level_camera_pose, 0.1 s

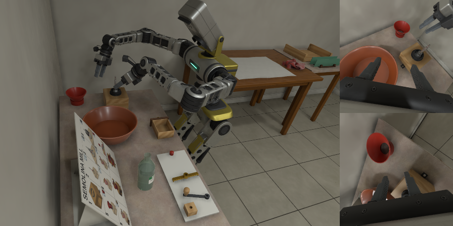R -341 687 1305, -25 92 -31, 36 38 85, 40. L -175 609 1090, -63 72 30, 43 1 90, 75. Base. Camera 856, 7 57 82, 99 -12 0
R415672576475592469536538585040 L456652522437572530543501590075 B500500500

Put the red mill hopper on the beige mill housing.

R404678577471589465544545578040
